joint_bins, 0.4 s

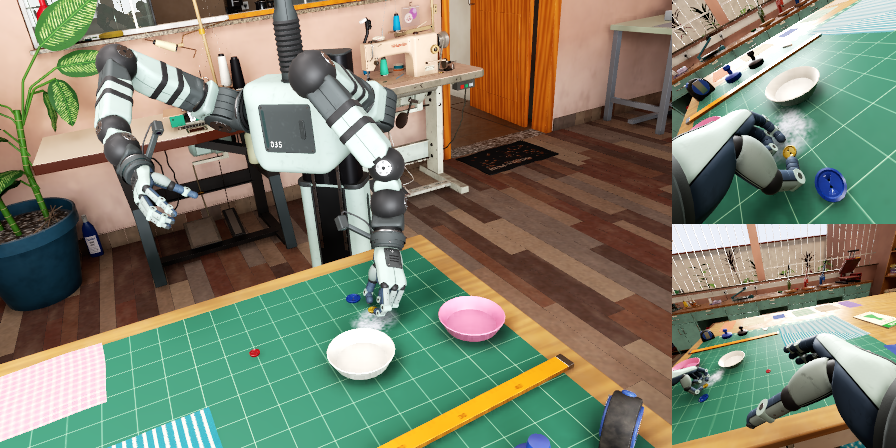R joints 134 28 30 101 -19 -10 7, 552 -6 206, -17 82 -54, 97 23 5, 81, tips 13 -10 103, 18 89 104, 3 90 105, -11 90 102. L joints 123 -8 -41 116 -37 30 40, 520 341 4, 26 -32 -91, -76 -65 1, 14, tips 14 -21 91, 15 -58 91, 5 -36 63, -9 -34 56. Torso joints 679. Camera 1252 638 580, -81 -39 -45, -38 92 -11

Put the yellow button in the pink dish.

128 128 128 128 128 128 128 255 128 128 128 128 128 128 128 128 128 128 128 128 126 129 129 126 129 129 129 42 128 127 128 128 129 128 128 128 128 128 128 128 128
